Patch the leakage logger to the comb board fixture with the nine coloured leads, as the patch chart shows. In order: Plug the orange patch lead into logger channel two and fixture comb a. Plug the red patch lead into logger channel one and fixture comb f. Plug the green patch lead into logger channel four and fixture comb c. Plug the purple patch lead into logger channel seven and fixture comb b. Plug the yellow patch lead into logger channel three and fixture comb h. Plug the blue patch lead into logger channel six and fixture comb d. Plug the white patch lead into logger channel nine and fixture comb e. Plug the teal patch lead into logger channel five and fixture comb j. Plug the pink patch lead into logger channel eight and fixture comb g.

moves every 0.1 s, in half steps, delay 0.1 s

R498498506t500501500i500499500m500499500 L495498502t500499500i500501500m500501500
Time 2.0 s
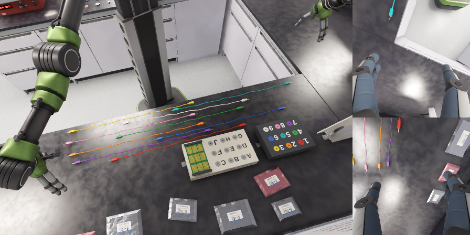C559 R376671290500600500554500416126t500425646i512574647m488574647e399600360 L663672476500600500446500584126t500575645i512426647m488426647e594585483

R474494501492504493500t500509500i500491500m500491500 L495494507504508501500t500491500i500509500m500509500
R434486499482510485500t500512500i500488500m500488500 L497490514509518505500t500488500i500512500m500512500
R396476499470514478500t500511500i500489500m500489500 L497484520512530509500t500489500i500511500m500511500
R372468505463516473500t500510499i500490499m500490499 L495482524515536510500t500489500i500511500m500511500e486548493
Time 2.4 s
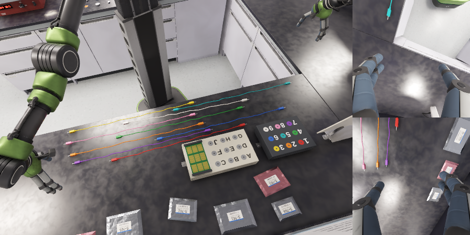C559 R369670289506600493551491414109t500436646i512562647m488562647e393604363 L664671477498600504452496588110t500564646i512437647m488437647e593589482

R370464511459516474500t500511500i500489500m500489500 L492478521515538510500t500489500i500511500m500511500e487544489
R376464517456516475500t500511500i500489500m500489500 L492478516517538511500t500489500i500511500m500511500e482546487
R386462524455514479500t500512500i500488500m500488500 L493476512517536511500t500489500i500511500m500511500
R394460531452514480500t500511500i500489500m500489500 L493476508519536511500t500489500i500511500m500511500
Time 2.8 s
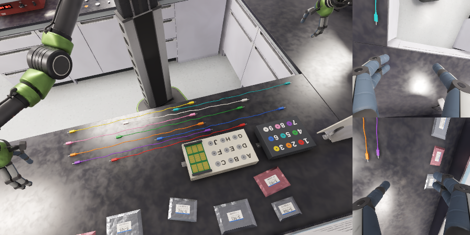C559 R349664290519593469540464416085t500449646i512550647m488550647e380613372 L663667480493599513472485595086t500552646i512449647m488449647e591595481

R403458536453512482500t500511500i500489500m500489500 L490474503519536511500t500489500i500511500m500511500
R412458542453514482500t500511500i500488500m500488500 L488472498519538511500t500489500i500512500m500512500
R420458547453512482500t500511500i500488500m500488500 L485472494517538511500t500489500i500512500m500512500
R426456554451512484500t500512500i500488500m500488500 L485472490517538511500t500488500i500512500m500512500
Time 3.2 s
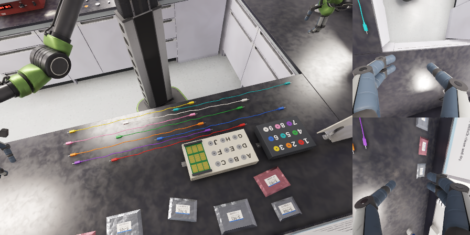C559 R336658294524582448530443424062t500460646i512538647m488538647e373621381 L662664480491597524491476597063t500540646i512461647m488461647e588601479

R436470562451514484500t500512500i500488500m500488500 L482474487519536511500t500488500i500512500m500512500
R447492568452516484500t500513500i500488500m500488500 L480474484519536511500t500487500i500513500m500513500
R460516573452516484500t500512500i500488500m500488500 L479476481519536511500t500487500i500513500m500513500
R473532573453518482500t500510497i500492498m500492498 L477476481519536511500t500493498i500505499m500505499
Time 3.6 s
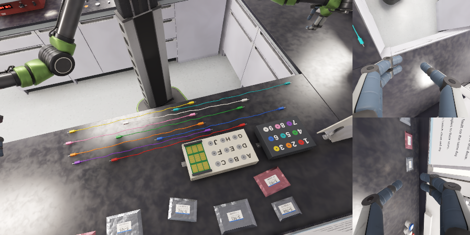C559 R326654303525563426519422440034t500474646i512525647m488525647e368631394 L659659477491593535512466593034t500526646i512475647m488475647e583609475

R486548572455518483500t500504500i500496500m500496500 L475476480519536511500t500482493i500514495m500514495
R500560568456522481500t500509497i500493498m500493498 L474476479519536511500t500494499i500504499m500504499
R519572558456522481500t500517494i500486496m500486496 L471476481519536511500t500487496i500511497m500511497
R539580545456524481500t500504499i500496499m500496499 L469476480519538511500t500506503i500496502m500496502
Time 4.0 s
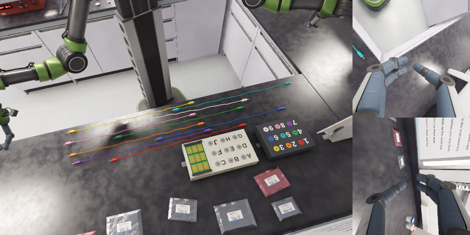C559 R324663315521537409503407463011t500487643i512515645m488515645e375647414 L655655473494588547536458583010t500512643i512486645m488486645e576619472

R554582533458524480500t500494502i500504501m500504501 L467476479519538511500t500507503i500496502m500496502
R562580528458526480500 L468478477519538511500t500509503
R568576523460528481500 L466478477517536511500
R575574522460528481500t500497501i500502501m500502501 L465478478517536511500
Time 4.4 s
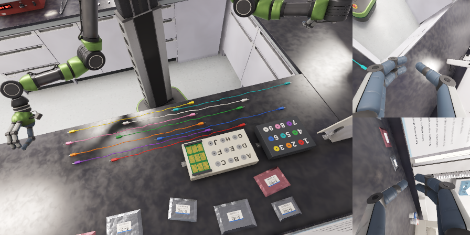C559 R333675319511513401489402486018t500482645i512517646m488517646e390656428 L650651470499582557555453569020t500519645i512482647m488482647e568627470

R580568519463530480500 L463478480517536513500
R585564519463532480500 L461478479518536513500
R589560519465534478500 L460480481518538513500
R592556522468534477500 L460480481517538511500
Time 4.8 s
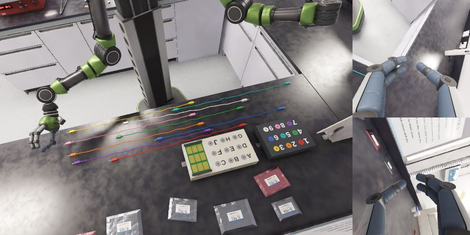C559 R346685321494493400477403509020t500481645i512518647m488518647e405661440 L645648466506577564571451552020t500519645i512482647m488482647e560634469

R591554526471536476500 L458480482517538511500
R591550530473538475500 L458478482517536511500
R589548531476540474500 L455478483517536511500
R589542531478540473500 L455480483517538511500
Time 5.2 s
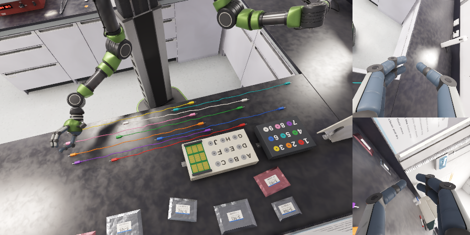C559 R358692325475481405469409527020t500481645i512518647m488518647e413661449 L639645463514572568581452534020t500519645i512482647m488482647e553639470

R589534529481538471500 L454480485517538511500
R591528526483538472500 L454480485517538513500
R593518524482536470500 L452480486517538513500
R597510526482536468500 L452480486515538512500
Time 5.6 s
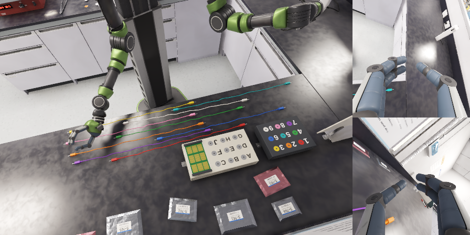C559 R372698329452477415463418543020t500481645i512518647m488518647e417661459 L632642460524566571589456511020t500519645i512482647m488482647e545645472

R601496534481532465500 L451480488515538512500
R604486541482530463500 L451480488515538510500
R604476552482528461500 L450480490515538512500
R605466561486528458500 L450480492515538512500
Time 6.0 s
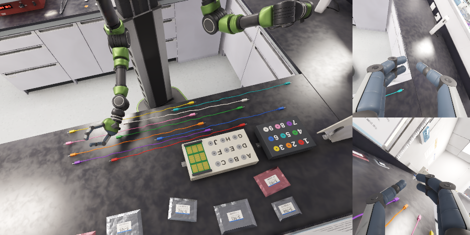C559 R390697336431482430456433560020t500481645i512518647m488518647e410660464 L624638457537562569591462485020t500519645i512482647m488482647e535651476

R599458573491526456500 L449480494515538512500
R594452580495524456500 L449480494515538510500
R587446582502522456500 L448482496515538510500
R584444578507520453500 L448482497515538512500
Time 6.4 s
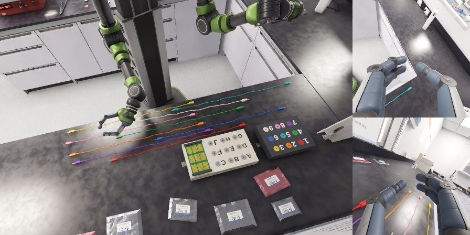C559 R404692347421496439451445568020t500481645i512518647m488518647e404659466 L617636456546559566589469466020t500519645i512482647m488482647e529654480

R584442566511518453500 L448482497515538512500
R585442553517518455500 L448480497515538512500
R588444538521518456500 L449480500514538509500
R593446526524518458500 L448480502514538509500
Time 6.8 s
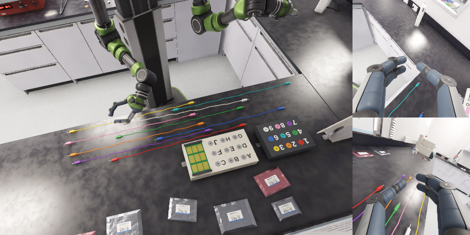C559 R419683358417524450445454570020t500481645i512518647m488518647e398659463 L608632455557557559579480443020t500519645i512482647m488482647e521657486

R577458516521514467500 L458484503510530508500
R548472509514508480500 L473490503507520505500
hold
R504494501
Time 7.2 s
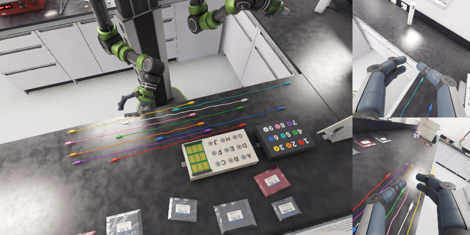C559 R429678361419540457442456569020t500481645i512518647m488518647e403660457 L604630455563557553572485432020t500519645i512482647m488482647e518659489

hold
hold
L499498502
hold
hold
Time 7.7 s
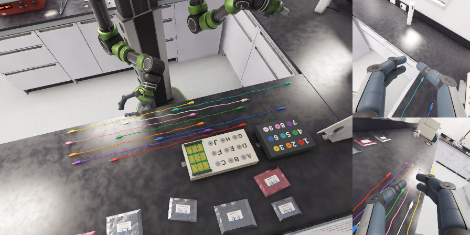C559 R429678361419541458442456569020t500481645i512518647m488518647e403660456 L603630455563557553571485431020t500519645i512482647m488482647e518659490

R497498501
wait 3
B500500498
B502500489
B505499473
B508498455
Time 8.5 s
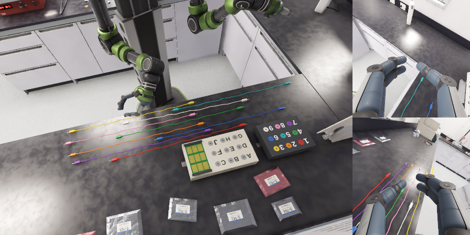C559 R427677361418540459443456570020t500481645i512518647m488518647e402660457 L603630452564557552570485430020t500519645i512482647m488482647e518659486

B510498442
B511498434
B511498433
B510497437
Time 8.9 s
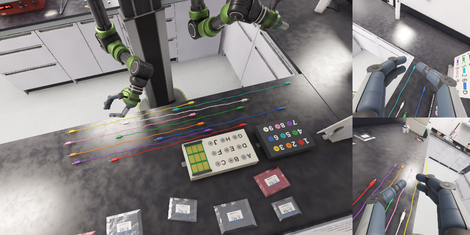C559 R409678361413540471454456577020t500481645i512518647m488518647e399660460 L597630426571557542559485421020t500519645i512482647m488482647e518659474

R497498506 B508498448
B506499463
B503500482
R502498504498500500500
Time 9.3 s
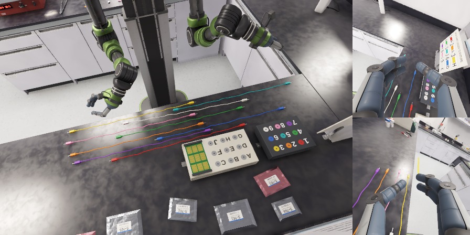C559 R389678366410541486467456583020t500481645i512518647m488518647e395660465 L585630400577556531546485412020t500519645i512482647m488482647e515659460

hold
hold
hold
hold
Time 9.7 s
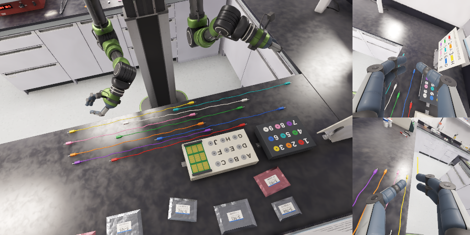C559 R390678366410540485467456584020t500481645i512518647m488518647e395660465 L585630400577557530546485412020t500519645i512482647m488482647e515659460

hold
R498506502e500506500 L498504502e500506500
R500518504e500520500 L500518504e500518500
R500536504e500536500 L500536504e500536500
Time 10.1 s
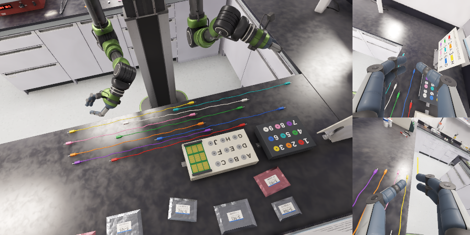C559 R390678366410541485467456584020t500481645i512518647m488518647e395660465 L585630400577557530546485412020t500519645i512482647m488482647e515659460

R500552502e500548500 L500554504e500550504
R500564502e500554500 L500564502e498556506
R500564500e500556500 L500562502e498556504
R500562502e500556500 L498560502e500556504
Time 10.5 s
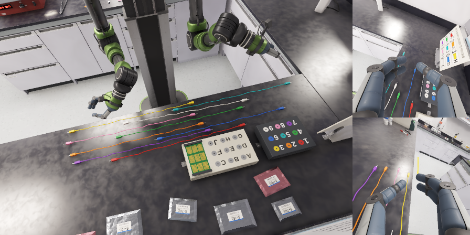C559 R390687366410541485467456584020t500481645i512518647m488518647e395669465 L585639400577557530546485412020t500519645i512482647m488482647e515668461

R498556502e500556500 L498554502e500556500
R498554502e500556500 L498554502e500556498
R498554502e500556498 L500554502e500556498
R500552502e500556498 L500552502e500556498
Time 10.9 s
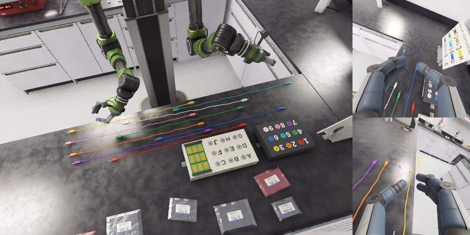C559 R390696366410541485467456584020t500481645i512518647m488518647e395678466 L585649400577557530546485412020t500519645i512482647m488482647e515677461

R500550502e500556498 L500550502e502554496
R500540502e502556496 L500540502e502552488
hold
hold
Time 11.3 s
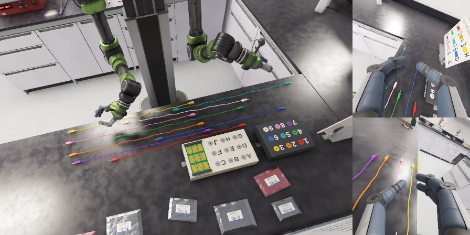C559 R390703366410540485467456584020t500481645i512518647m488518647e395685465 L585656400577557530546485412020t500519645i512482647m488482647e515683461

hold
hold
R494500498 L488508500502502500500
R488498490498500498500 L474518493504504500500
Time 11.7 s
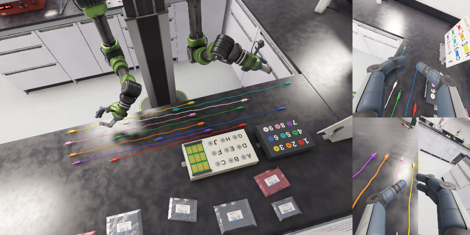C559 R390705366410541485467456584020t500481645i512518647m488518647e395687465 L585657400577557530546485412020t500519645i512482647m488482647e515686460

R475494477496500496500 L449534484510508502500
R465490465494500494500 L425550475514512502500
R454486456492500492500 L403564469518516503500
R448484450490500492500 L389574462520520503500
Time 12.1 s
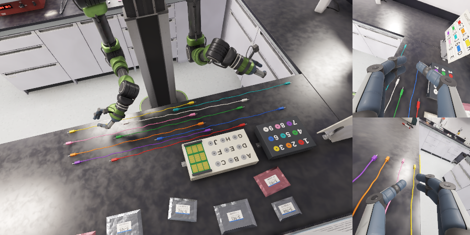C559 R386704362411542485466459585020t500481645i512518647m488518647e397688464 L577663397577556530542490410020t500519645i512482647m488482647e512687463

R444484448488500490500 L383578460520520505500
R444482446488500490500 L379580460522522505500
R444482444490500490500 L379580460522520505500
R444484444490502492500 L379580460522522505500
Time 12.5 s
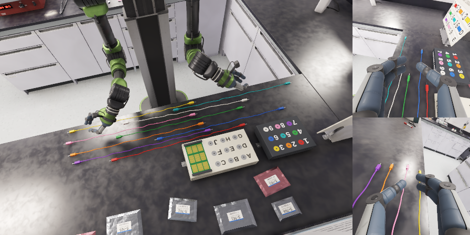C559 R378702354413546483464465586020t500481645i512518647m488518647e399688461 L561674391579554528533500405020t500519645i512482647m488482647e509687466

R442484444490502492500 L381580460522520505500
R442484446490500492500 L381580460522520505500
R444488446490500492500 L379580460520520505500
R444494446490500492500 L381578460518518505500
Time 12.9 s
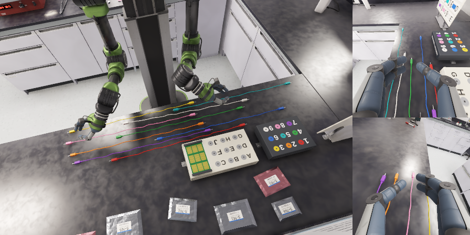C559 R369699345415549481464471588020t500481645i512518647m488518647e401688454 L542687383582552525521513403020t500519645i512482647m488482647e506687466

R448510448492500494500 L387574462514514504500
R452520452494500496500 L397564464510510504500
R463526463 L419550473
R475522475 L443534482
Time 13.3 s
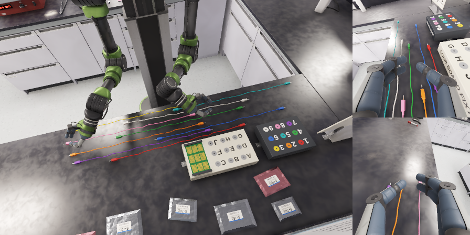C559 R360701335417552479463476590020t500481645i512518647m488518647e401688446 L521700376583552522512523403020t500519645i512482647m488482647e501685459

R484514487 L468520491
hold
L496502502
L500500502
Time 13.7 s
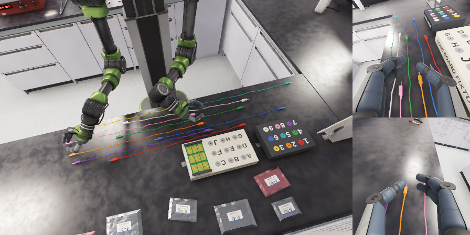C559 R357703332417552479463477590020t500481645i512518647m488518647e401688444 L516703374583552522511523403020t500519645i512482647m488482647e499685458

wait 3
R502498502
R504498504 L502498504
hold
hold
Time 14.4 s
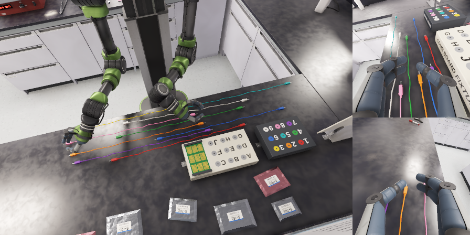C559 R357704332417552479463477590020t500481645i512518647m488518647e401688445 L516703374582552522511523403020t500519645i512482647m488482647e499685458

R502498502 L502498504
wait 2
R500504500 L500506500
R498514498 L500516498
R492532494 L498534492
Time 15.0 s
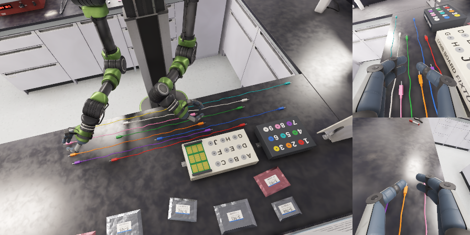C559 R358704332417552479462477590020t500481645i512518647m488518647e401688445 L516704374582552522511523403020t500519645i512482647m488482647e499685458

R488546490 L499548486
R486558490 L497560482
R486558488500502500500 L497560482
R488548490 L497550486
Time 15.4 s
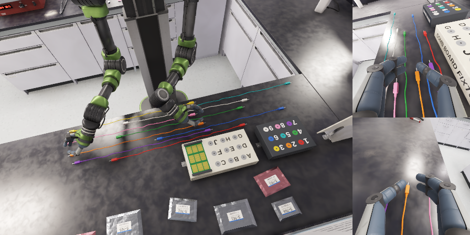C559 R355713330417552479463476590020t500481645i512518647m488518647e401688444 L515713371583552522511523403020t500519645i512482647m488482647e499684456

R492534494 L496536490
R496520498 L498522496
R500508500
hold
